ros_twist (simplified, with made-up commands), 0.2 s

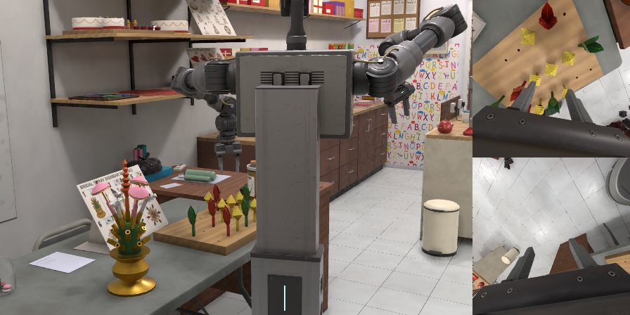R 536 -343 500, 29 -16 -94, -71 62 -32, 68. L 551 362 254, 0 -5 -100, 42 -90 5, 59. Base. Camera -1742 -259 769, 95 24 -19, 25 -97 -2

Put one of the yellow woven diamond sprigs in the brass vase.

right_twist: {linear: {x: 0.000, y: 0.000, z: 0.000}, angular: {x: 0.00, y: 0.00, z: 0.00}}
right_gripper: {position: 0.068}
left_twist: {linear: {x: 0.004, y: -0.020, z: -0.150}, angular: {x: 0.17, y: 0.02, z: 0.08}}
left_gripper: {position: 0.059}
cmd_vel: {linear: {x: 0.000, y: 0.000}, angular: {z: 0.00}}
